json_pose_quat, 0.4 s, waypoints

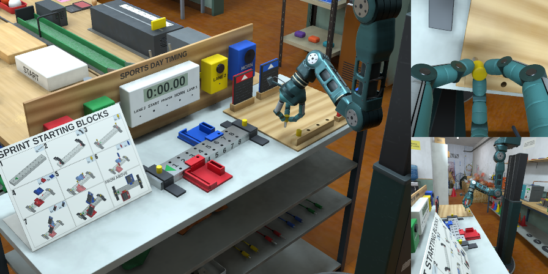R 382 -14 106, 24 -11 -96, -24 -97 5, 14, tips 0 -16 151, 13 8 150, -12 7 150. Base. Camera -809 1355 1132, 65 -54 -53, -64 -77 0
{"arm": {"position": [0.382, -0.014, 0.106], "rotation": [0.039, 0.984, -0.118, 0.128], "gripper": 0.014, "thumb": [0.000, -0.016, 0.151], "index": [0.013, 0.008, 0.150], "middle": [-0.012, 0.007, 0.150]}, "base": [0.000, 0.000, 0.000]}

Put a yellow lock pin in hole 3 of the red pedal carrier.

{"arm": {"position": [0.416, 0.075, 0.105], "rotation": [-0.019, 0.972, 0.112, 0.206], "gripper": 0.000, "thumb": [0.000, -0.005, 0.146], "index": [0.000, 0.000, 0.143], "middle": [0.002, -0.001, 0.142]}}
